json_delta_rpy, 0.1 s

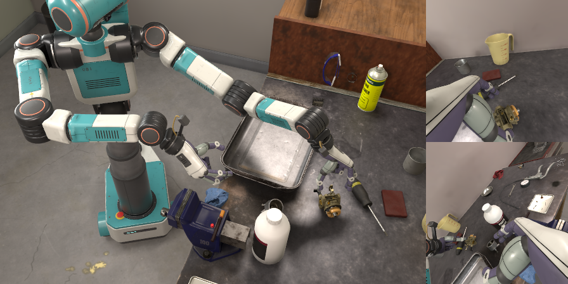R 526 335 227, -26 87 -42, 89 5 -44, 62, tips 15 9 122, 24 86 123, 6 86 123, -9 32 78, -18 32 70. L 586 662 109, 39 -17 -90, -5 -99 16, 74, tips 15 -3 122, 24 -92 122, 7 -92 123, -9 -30 76, -18 -32 68. Camera 1266 184 1174, -65 11 -75, 17 98 -1

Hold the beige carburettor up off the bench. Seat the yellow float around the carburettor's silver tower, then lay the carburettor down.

{"right": {"position": {"x": -1.7, "y": 0.8, "z": 0.1}}, "left": {"position": {"x": -1.1, "y": -0.1, "z": 3.1}}}
